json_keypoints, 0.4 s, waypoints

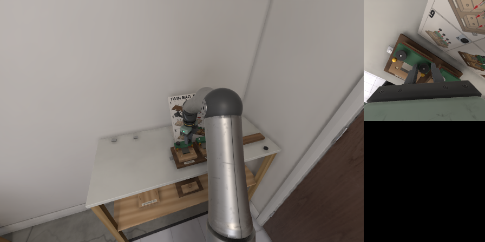R 598 -107 79, 1 0 -100, 61 -79 0, 34. Base. Camera 16 123 677, 77 -25 -59, -31 -95 0
{"arm": {"points": [596.7, -107.3, 199.2, 581.0, -85.6, 79.2, 614.0, -128.3, 79.3]}, "base": [0.0, 0.0, 0.000]}

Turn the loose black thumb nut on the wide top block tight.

{"arm": {"points": [595.5, -106.8, 199.4, 569.5, -106.9, 79.2, 623.5, -106.2, 79.7]}}
